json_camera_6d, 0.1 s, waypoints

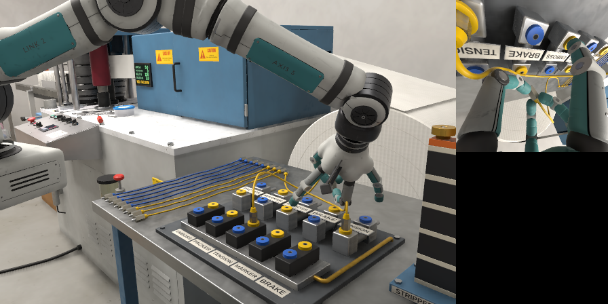R 224 76 821, -1 63 77, -6 -77 63, 20, tips 0 -17 133, 89 -29 145, 12 14 133, -12 14 133, -89 -29 145. Base. Camera 1189, -3 -97 -26
{"arm": {"position": [0.224, 0.076, 0.821], "rotation": [-0.998, 0.043, -0.042, -0.060, -0.773, 0.631], "gripper": 0.020, "thumb": [0.000, -0.017, 0.133], "index": [0.089, -0.029, 0.145], "middle": [0.012, 0.014, 0.133], "ring": [-0.012, 0.014, 0.133], "little": [-0.089, -0.029, 0.145]}, "base": [0.000, 0.000, 0.000]}

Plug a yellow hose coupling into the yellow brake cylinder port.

{"arm": {"position": [0.225, 0.093, 0.825], "rotation": [-0.999, 0.043, -0.031, -0.053, -0.770, 0.636], "gripper": 0.006, "thumb": [0.000, -0.011, 0.128], "index": [0.089, -0.029, 0.145], "middle": [0.007, 0.009, 0.129], "ring": [-0.007, 0.009, 0.128], "little": [-0.091, -0.030, 0.145]}, "base": [0.000, -0.001, 0.000]}
